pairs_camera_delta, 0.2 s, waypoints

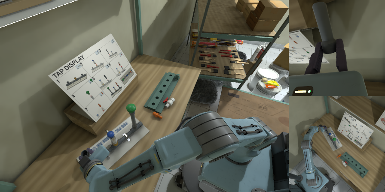R -248 249 534, -70 -11 70, -60 62 -50, 28. Camera 723, -4 -65 -76

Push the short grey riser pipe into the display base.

position x=-9 y=+16 z=+14 rotation rx=+1.0 ry=-0.4 rz=-0.4 grip=-28
